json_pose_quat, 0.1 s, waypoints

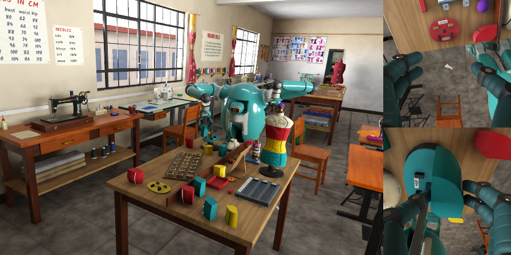R 482 -121 957, -19 -7 -98, 17 -98 3, 38, tips 0 -28 145, 12 27 146, -12 29 146. L 291 329 1073, 0 0 -100, -23 -97 0, 67, tips 0 42 145, 12 -41 147, -12 -42 147. Base. Camera 2203 740 1492, -84 -47 -27, -51 86 5
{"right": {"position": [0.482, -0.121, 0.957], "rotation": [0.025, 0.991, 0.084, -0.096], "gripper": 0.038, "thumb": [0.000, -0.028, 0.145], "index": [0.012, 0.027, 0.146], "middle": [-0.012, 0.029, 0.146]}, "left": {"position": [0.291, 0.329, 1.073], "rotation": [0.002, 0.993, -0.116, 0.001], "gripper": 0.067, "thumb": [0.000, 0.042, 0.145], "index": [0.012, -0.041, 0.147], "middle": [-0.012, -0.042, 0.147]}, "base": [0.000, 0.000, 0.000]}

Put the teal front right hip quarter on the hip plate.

{"right": {"position": [0.475, -0.115, 0.953], "gripper": 0.023, "thumb": [0.000, -0.012, 0.140], "index": [0.012, 0.015, 0.143], "middle": [-0.012, 0.014, 0.143]}, "left": {"position": [0.291, 0.328, 1.072], "rotation": [-0.001, 0.993, -0.119, 0.002], "gripper": 0.068, "index": [0.012, -0.042, 0.147], "middle": [-0.012, -0.043, 0.147]}}
